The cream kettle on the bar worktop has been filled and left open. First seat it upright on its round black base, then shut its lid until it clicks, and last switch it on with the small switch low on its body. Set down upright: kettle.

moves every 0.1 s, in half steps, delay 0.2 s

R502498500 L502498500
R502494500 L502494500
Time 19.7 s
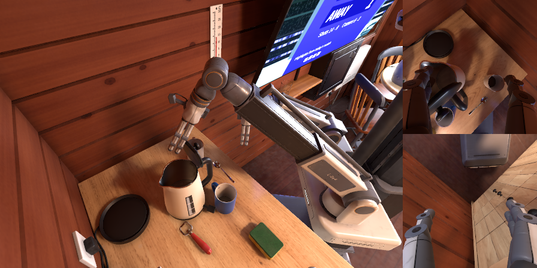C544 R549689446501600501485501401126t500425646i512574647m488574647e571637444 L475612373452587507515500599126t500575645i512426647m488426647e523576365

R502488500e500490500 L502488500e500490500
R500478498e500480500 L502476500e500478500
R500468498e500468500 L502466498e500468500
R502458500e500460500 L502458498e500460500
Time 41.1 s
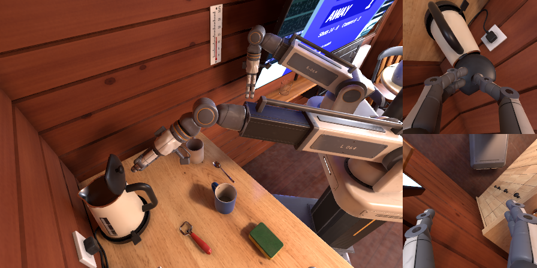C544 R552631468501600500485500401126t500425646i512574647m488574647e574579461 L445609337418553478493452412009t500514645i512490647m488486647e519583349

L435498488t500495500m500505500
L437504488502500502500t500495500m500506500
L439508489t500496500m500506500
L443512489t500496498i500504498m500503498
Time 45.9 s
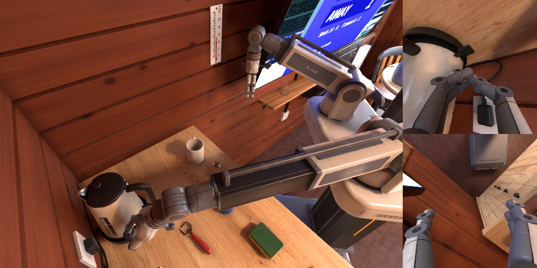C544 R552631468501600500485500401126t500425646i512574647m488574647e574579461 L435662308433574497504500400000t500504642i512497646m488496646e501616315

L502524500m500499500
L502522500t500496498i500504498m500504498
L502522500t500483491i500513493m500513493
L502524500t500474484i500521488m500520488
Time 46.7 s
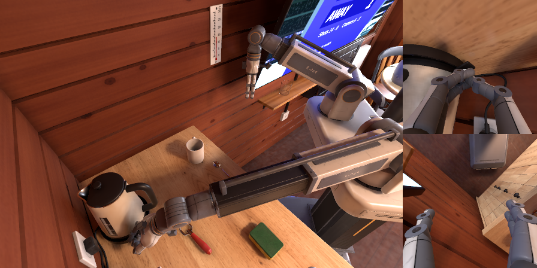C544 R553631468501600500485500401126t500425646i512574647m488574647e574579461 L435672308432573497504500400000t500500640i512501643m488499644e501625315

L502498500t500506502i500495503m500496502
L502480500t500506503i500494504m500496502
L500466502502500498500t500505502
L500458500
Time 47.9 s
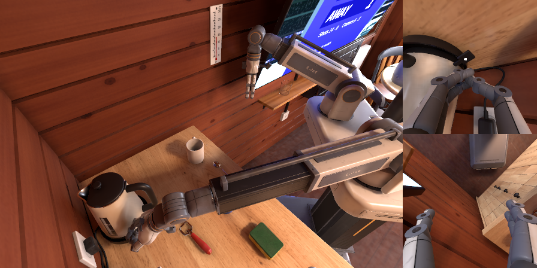C544 R552631468501600500485500401126t500425646i512574647m488574647e574579461 L436664308433574498504500400000t500500640i512499644m488499644e501618315

L566432490t500505502i500498501m500497501
L580426492t500520508i500482507m500482507
L583424494t500553510i500460509m500461509
L581430496t500568503i500438504m500440504
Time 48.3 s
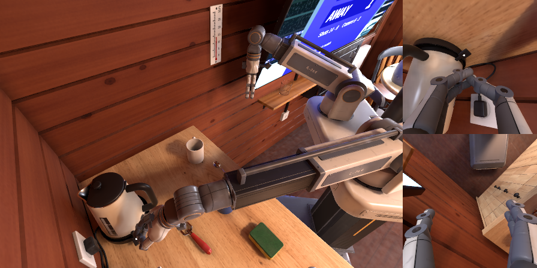C544 R552631468501600500485500401126t500425646i512574647m488574647e574579461 L448652307433574498504500400000t500506643i512495647m488494647e514608314

L575438495t500555497i500448499m500450499
L559452497i500460493m500461493
L541464497t500514496
L520480498t500505498i500491496m500490496
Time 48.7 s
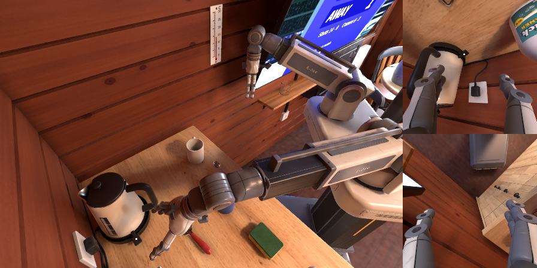C544 R552631468501600500485500401126t500425646i512574647m488574647e574579461 L463640306433574497504500400121t500572647i512434651m488435651e528598314

Lm500497498
Lt500499500
Lt500499500i500500499
hold
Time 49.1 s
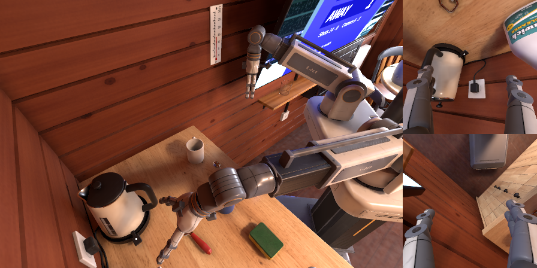C544 R552631468501600500485500401126t500425646i512574647m488574647e574579461 L466638306433574497504500400126t500577645i512425648m488426647e530596314

Lt500499500m500500499
Li500500499
hold
hold
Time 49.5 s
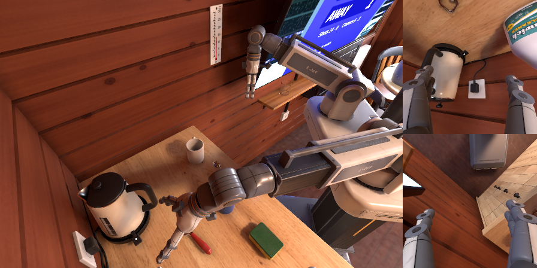C544 R552631468501600500485500401126t500425646i512574647m488574647e574579461 L466638306433574497504500400126t500575645i512426647m488426647e530596314

hold
hold
hold
hold
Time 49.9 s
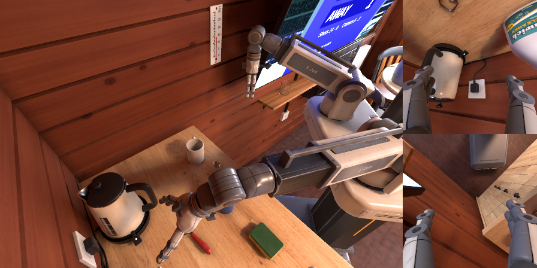C544 R552631468501600500485500401126t500425646i512574647m488574647e574579461 L466638306433574497504500400126t500575645i512426646m488426646e530596314

done
